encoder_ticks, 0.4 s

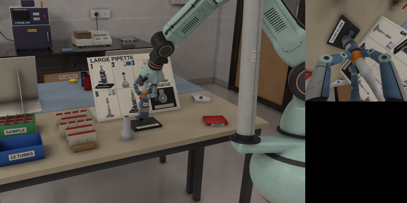R joints -64 28 105 -55 29 79, 293 497 152, 41 23 -88, 77 43 47, 31, tips 0 -22 145, 23 9 146, -23 7 146. Torso joints 220. Base. Camera -902 531 555, 94 -5 -35, -5 -100 1
1315,2362,3243,1421,2383,2945,31,0,-22,145,23,9,146,-23,7,146,220,0,0,2048

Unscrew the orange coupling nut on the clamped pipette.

1392,2330,3284,1684,2214,2361,16,0,-20,144,11,7,142,-10,6,142,220,0,0,2048
